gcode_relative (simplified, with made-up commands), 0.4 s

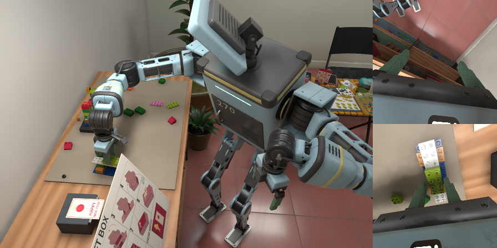R 574 -256 90, 1 -1 -100, 84 55 0, 39. L 341 297 205, 0 -1 -100, 49 87 0, 110. Base. Camera 883 475 963, -52 -51 -68, -71 70 1

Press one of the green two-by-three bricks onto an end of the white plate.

T1 G91 G1 X-58.2 Y-9.9 Z47.8 A0.2 B0.2 C11.4 S39.4
